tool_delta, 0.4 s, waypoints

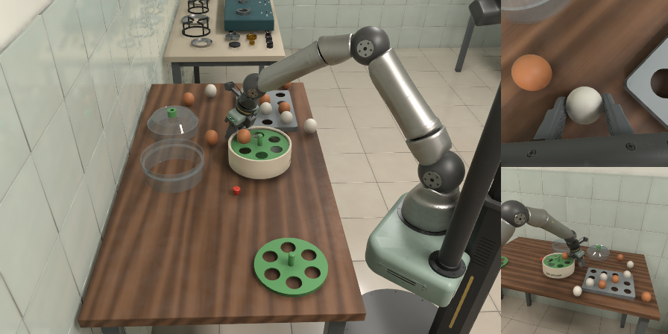R -54 836 1319, -32 91 25, 62 0 78, 44. Base. Camera 872, 0 60 80, 100 0 0

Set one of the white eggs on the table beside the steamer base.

R499500501500500500515 B500500500
